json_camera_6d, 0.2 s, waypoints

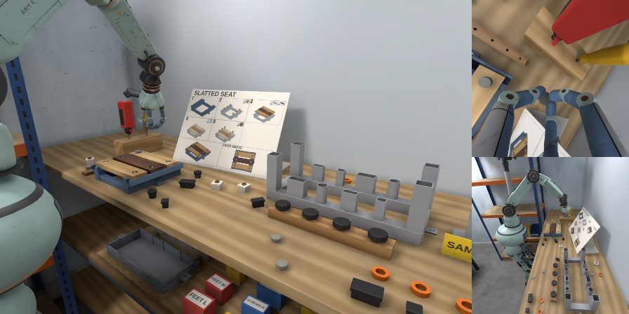R -332 -128 1127, -18 76 62, 55 -45 71, 12, tips 0 -17 146, 6 3 142, -15 10 146. Base. Camera 354, -2 -95 -30
{"arm": {"position": [-0.332, -0.128, 1.127], "rotation": [-0.816, -0.471, 0.335, 0.548, -0.448, 0.707], "gripper": 0.012, "thumb": [0.000, -0.017, 0.146], "index": [0.006, 0.003, 0.142], "middle": [-0.015, 0.010, 0.146]}, "base": [0.000, 0.000, 0.000]}

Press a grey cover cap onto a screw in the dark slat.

{"arm": {"position": [-0.372, -0.085, 1.029], "rotation": [-0.910, -0.405, -0.090, 0.141, -0.506, 0.851], "gripper": 0.000, "thumb": [0.000, -0.009, 0.142], "index": [0.006, 0.004, 0.141], "middle": [-0.008, -0.001, 0.141]}, "base": [0.000, 0.000, 0.000]}
